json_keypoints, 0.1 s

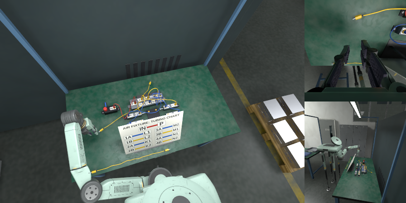R 606 323 176, -11 -16 -98, 16 -98 15, 27. Base. Camera 283 103 1189, 39 -19 -90, -28 -96 8
{"arm": {"points": [619.1, 342.3, 294.1, 602.7, 345.6, 173.0, 610.2, 299.8, 179.9]}, "base": [0.0, 0.0, 0.000]}

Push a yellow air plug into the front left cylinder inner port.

{"arm": {"points": [627.1, 348.8, 281.9, 612.3, 352.9, 160.6, 611.7, 306.6, 168.2]}, "base": [0.0, 0.3, 0.000]}
